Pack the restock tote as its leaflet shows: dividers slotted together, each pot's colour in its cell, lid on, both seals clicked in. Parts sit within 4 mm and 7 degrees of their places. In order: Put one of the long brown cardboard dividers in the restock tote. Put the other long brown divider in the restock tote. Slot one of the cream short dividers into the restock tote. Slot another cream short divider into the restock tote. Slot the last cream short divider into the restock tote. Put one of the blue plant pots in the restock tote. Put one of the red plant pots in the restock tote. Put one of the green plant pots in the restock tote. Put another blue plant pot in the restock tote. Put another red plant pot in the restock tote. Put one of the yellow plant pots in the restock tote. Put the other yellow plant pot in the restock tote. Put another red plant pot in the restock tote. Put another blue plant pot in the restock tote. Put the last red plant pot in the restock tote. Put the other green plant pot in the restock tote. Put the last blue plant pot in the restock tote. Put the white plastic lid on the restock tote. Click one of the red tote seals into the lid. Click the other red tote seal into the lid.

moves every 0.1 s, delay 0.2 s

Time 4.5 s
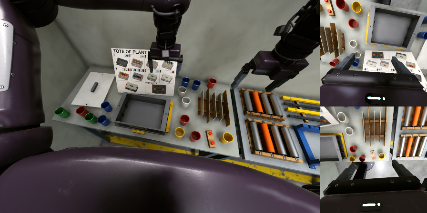C560 R582580316500600500599500487110e610497246 L505594351500600500401500513110e444511310

R498480499e499480504 L499481498e502481501
R498480498e499479504 L499480498e502481501
R498483498e500480504 L498483498e502482502
R499490499e500487505 L498490499e502489502
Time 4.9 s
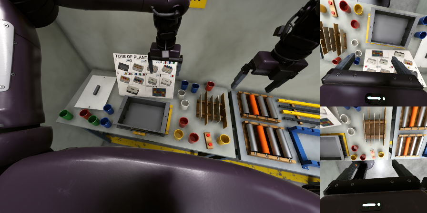C560 R582580316500600500599500487110e610498246 L505594351500600500401500513110e443512310

hold
hold
L499499499
hold
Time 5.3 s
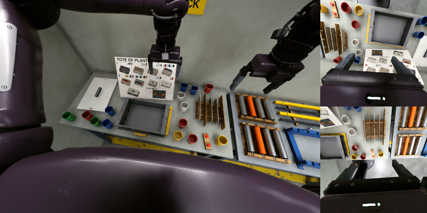C560 R582582316500600500599500487110e610498247 L505596351500600500401500513110e443512311

hold
B501503500
B504511498
B507523497
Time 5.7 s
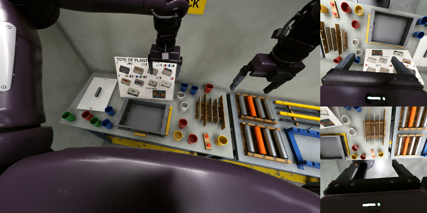C560 R582582316500600500599500487110e610498247 L505596351500600500401500513110e443512311

B511535495
B514545494
B517553493
B518558493
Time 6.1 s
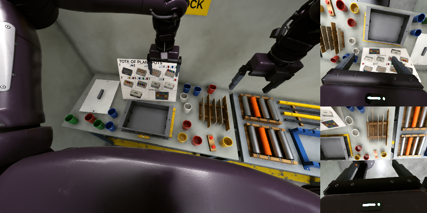C559 R581582317499600500599501487110e610498248 L504596352499600500401499513110e442512310

B519560492
B519558492
B518555492
B516549493
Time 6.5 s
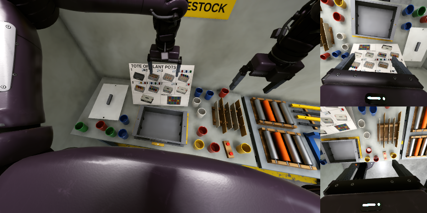C560 R582582316500600500599500487110e614498246 L505596351500600500401500513110e447512309

B513542494
B510532496
B506521498
B503509499
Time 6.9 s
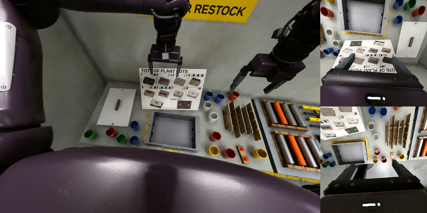C560 R583582316500600500599500487110e613498245 L506596350500600499401500513110e446512309

hold
hold
R502500498
hold
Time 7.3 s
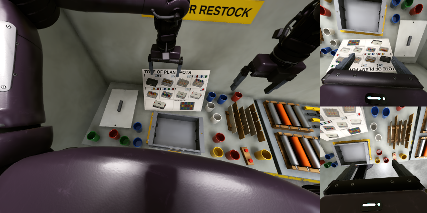C560 R583582316500600500599500487110e611498246 L506596350500600500401500513110e444512310

hold
hold
hold
hold
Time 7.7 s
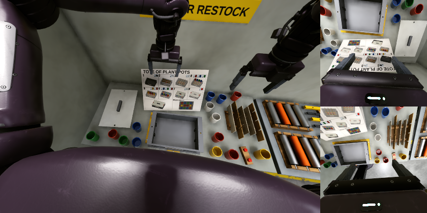C560 R582582316500600500599500487110e610498247 L505596351500600500401500513110e443512311

hold
R505505498501498499460 L495503500502501499460
R512511497503497498460 L487509504505504498460
R522521496506494496460 L477518507510509495460
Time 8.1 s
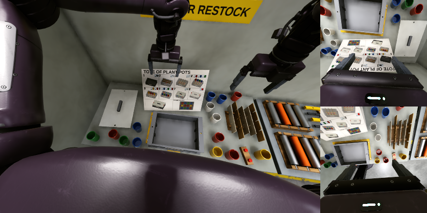C560 R583582316500600500599500487110e610498247 L505596351500600500401500513110e443512311

R532529494509492494500 L472526508515513492500
R538530493511492492460 L474531505517516491500
R540528493512492490460 L478531500517518491460e451518491
R537528496513492489460 L482530495517518491460e453518487
